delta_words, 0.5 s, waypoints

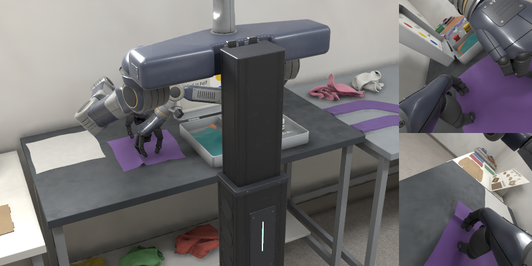R -206 897 1645, 0 100 0, -93 0 -36, 29, tips 14 25 124, 24 69 126, 7 69 125, -9 40 66, -21 39 60. L -261 898 1793, 1 100 0, -93 1 -36, 46, tips 15 -17 124, 24 -77 125, 6 -77 125, -10 -40 66, -22 -38 60. Base. Camera 924, -2 45 89, 100 3 0

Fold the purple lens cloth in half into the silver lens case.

R left 4 near 2 open 19t501492500i500508500m500508500r500500500l500500500 L left 1 up 1 open 11t501506500i500495500m500494500r500500500l500500500 B500500500
